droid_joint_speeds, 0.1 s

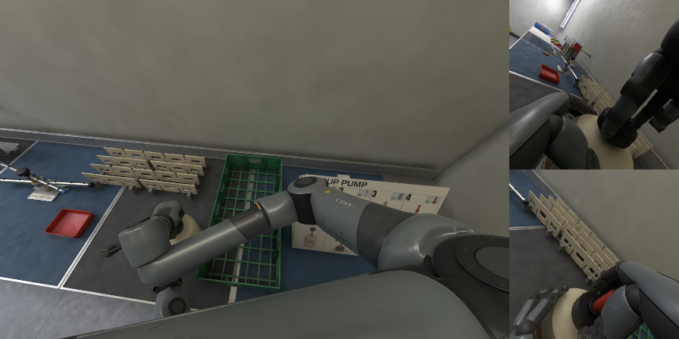R joints 52 3 -88 100 13 -99 105, 375 196 1001, 1 2 -100, 100 0 1, 46, tips 16 15 123, 26 79 125, 6 77 124, -14 43 57. L joints -45 21 -22 106 -116 -34 -149, 369 206 952, 88 -38 -28, -41 -91 -3, 96, tips 18 20 118, 28 -99 125, 6 -104 125, -17 -101 122. Torso joints 816. Base. Head -10 53. Camera 123 -12 1562, 59 -11 -80, -17 -98 0

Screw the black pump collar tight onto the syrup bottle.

[0.00, -0.01, 0.00, 0.00, 0.00, -0.01, 0.00, 0.67, -0.008, -0.042, 0.011, -0.001, 0.028, 0.010, 0.000, 0.026, 0.002, 0.000, 0.000, 0.000, -0.01, 0.01, 0.00, 0.00, 0.00, -0.01, 0.01, 0.06, 0.000, 0.000, 0.000, 0.000, 0.000, 0.000, 0.000, 0.000, 0.000, 0.000, 0.010, -0.001, 0.000, 0.000, 0.000, 0.00, 0.00, 0.00]
